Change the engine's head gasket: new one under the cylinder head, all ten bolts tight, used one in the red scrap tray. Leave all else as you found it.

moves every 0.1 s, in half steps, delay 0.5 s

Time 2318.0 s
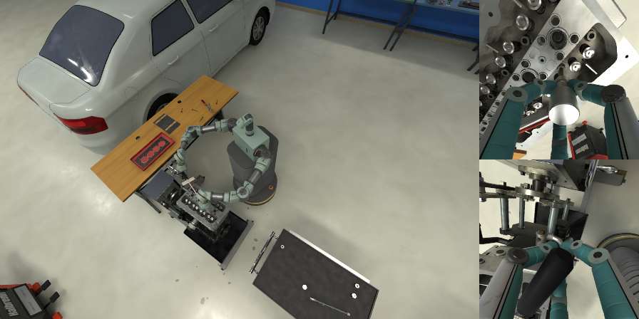C559 R337891448481597482579526556004t500490647i509505647m491505647e363842528 L397885365489598485557494418015t500521646i512495645m488494645e474835377

R610530549497528494500t499517494 L506498499496530496500
R615524546497528494500t499519493m499502501 L506498499496530496500
R619520544497528494500t499521492 L506498499496530496500
R621518540498528496500t499522492 L506498499498530496500
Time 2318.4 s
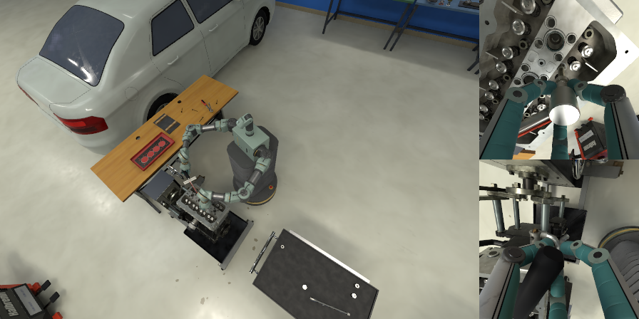C559 R345896453481597483585525546010t500479650i509505647m492502645e362843534 L398885365488598484547492412015t500521646i511494645m487495645e476835375

R624518535496528496500t499523491 L504498500498532496500
R628518529496528496500t499524490 L504498500498530496500t501465477i472529468m528517477
R631518524496528496500t499524490 L504498500496530496500
R635516520498528496500t499524490 L504498500496530496500
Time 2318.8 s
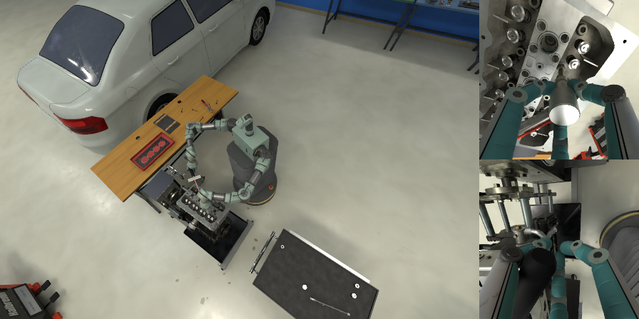C559 R358899459481597485592523533011t500480649i509505647m491505646e362842538 L398885365488598484534489407015t500521646i511494645m487495645e477836375

R636514516498528496500t499524489 L504498500496532496500
R636514510500528496500t499524489 L504498500498532496500
R631512506500526498500t499524489 L504498500498530496500
R625512501500524498500t499523489 L504498502498528498500
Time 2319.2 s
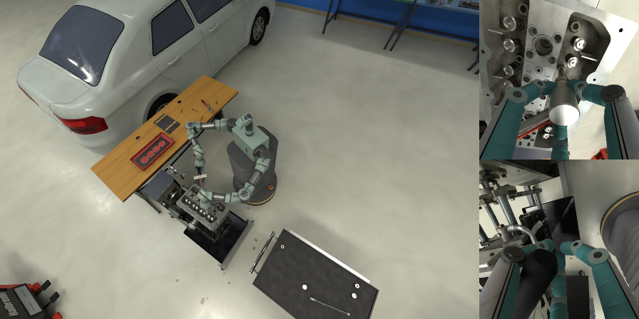C559 R377902464481597486597521514008t500485648i509505647m491505647e362840538 L398885365488598485516487402015t500521646i511494645m487495645e477837375

R615508500500522500500t499522489 L504498502498526498500
R606506497500520500500t499522490 L504498502498524498500
R598504494500518502500t499522490 L504498502498520498500
R592504494500516502500t499521490 L504498502498518498500
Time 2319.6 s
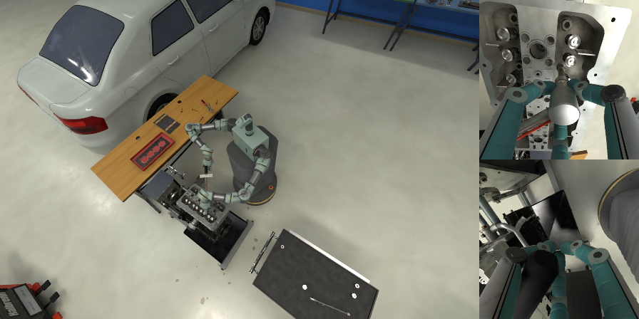C559 R392904466482598487598518499006t500488647i509505647m491505647e362837531 L399885365488598485500485401015t500521646i511494645m487495645e477838375

R586502493502514504500t499521490 L502498502500516500500
R580502492502512504500t499522490 L502498502500516500500t501465477m529516477
R574500492503510506500t499521490 L504498502500514500500
R569500491503510506500t499521490 L504498502498514500500
